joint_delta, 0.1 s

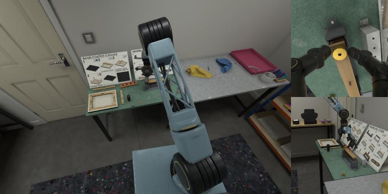R joints -13 55 -13 85 15 38 9, 839 61 113, 7 -2 -100, 96 -26 7, 29, tips 0 -28 175, 30 95 176, 0 25 178, -30 94 177. Torso joints 607. Camera 14 193 954, 60 -8 -80, -14 -99 0

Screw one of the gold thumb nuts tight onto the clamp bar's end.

R504499505500495499485502t500498500i500505497m500501500r500506497
